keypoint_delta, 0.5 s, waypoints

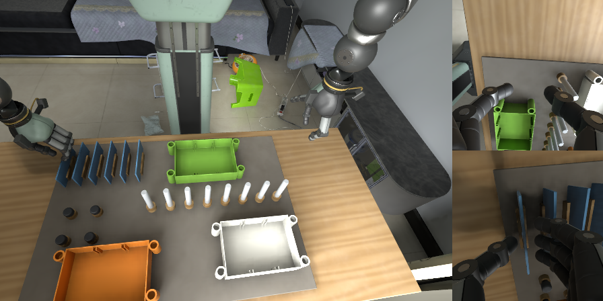R -446 602 380, 12 99 2, 99 -12 12, 20, tips 0 -21 144, 23 16 146, 0 16 146, -23 16 146. L 280 473 419, 1 100 0, 11 0 -99, 37, tips 0 30 145, 23 -102 130, 0 -25 147, -23 -102 130. Base. Camera 1458, 7 82 56, 100 -9 0

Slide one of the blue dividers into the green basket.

R500503500495500499504499501t500501501i500501500m500501500r500501500 L501500500500500496499500505t500499500i500499500m500499500r500499500 B500500500
